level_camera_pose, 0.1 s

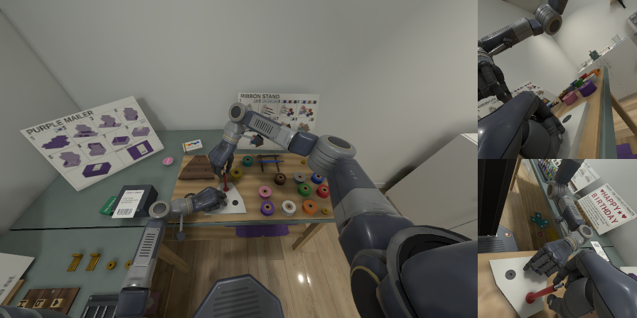R -57 501 389, 0 100 0, -67 0 -74, 7, tips 14 31 124, 16 63 125, 6 43 74, -10 40 66, -22 39 60. L -59 609 311, 60 76 26, -69 65 -31, 0, tips 21 -44 80, 17 -47 124, 6 -44 75, -10 -40 66, -23 -38 59. Base. Camera 638, 0 73 68, 100 0 0
R486625347500600500433500426007t500500500i500500500m500500500r500500500l500500500 L485652328560576526431565469000t500500500i500500500m500500500r500500500l500500500 B500500500

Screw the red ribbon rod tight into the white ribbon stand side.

R486625347500600500433500426003t501503500i500495500l501500500 L485655328558577526430564469000i503513494
